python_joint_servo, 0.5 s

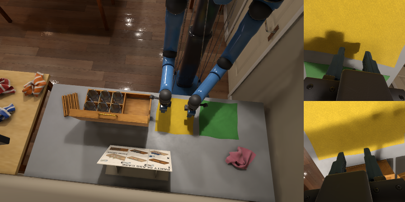R joints 2 3 96 0 -99 -87, 451 -227 916, -1 0 -100, 100 -8 -1, 40. L joints -34 17 72 0 -89 -56, 458 -40 884, 0 0 -100, -100 0 0, 40. Torso joints 825. Base. Camera 965 -260 2255, -39 -4 -92, -9 100 0
right.servo_j([0.029, 0.045, 1.674, 0.000, -1.727, -1.519])
right.gripper.move(0.040)
left.servo_j([-0.598, 0.291, 1.255, -0.003, -1.545, -0.975])
left.gripper.move(0.040)
torso.move(0.825)
base.move(0.000, 0.000, 0.000)

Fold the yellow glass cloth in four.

right.servo_j([0.015, 0.067, 1.454, 0.001, -1.526, -1.579])
left.servo_j([-0.598, 0.319, 1.098, -0.003, -1.416, -0.984])
